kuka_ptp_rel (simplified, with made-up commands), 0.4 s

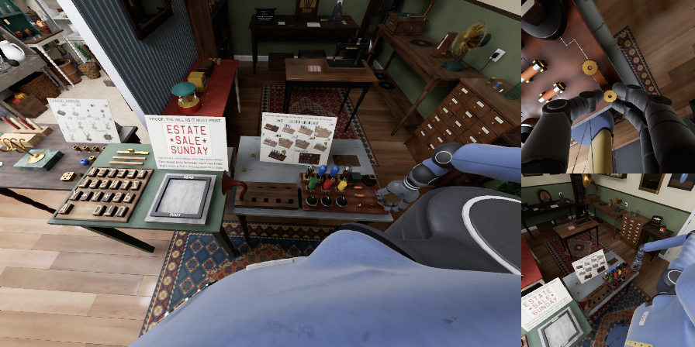R joints 81 109 -119 113 -55 -11 -120, 266 -754 71, 0 0 -100, -86 -51 0, 13, tips 0 -18 177, 15 16 178, -15 17 179. Torso joints 847. Base. Head -20 54. Camera 119 -36 877, 55 -19 -81, -34 -94 -1

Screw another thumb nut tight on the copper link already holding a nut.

PTP_REL {A1 4.49, A2 0.66, A3 -2.75, A4 -0.41, A5 -1.93, A6 -0.79, A7 41.59}
GRIP(0.0)
SET_thumb({thumb_x 0.0, thumb_y 1.5, thumb_z -0.7})
SET_index({index_x 0.0, index_y -1.2, index_z -0.3})
SET_middle({middle_x 0.0, middle_y -1.1, middle_z -0.5})
SET_torso({t1 1.1})
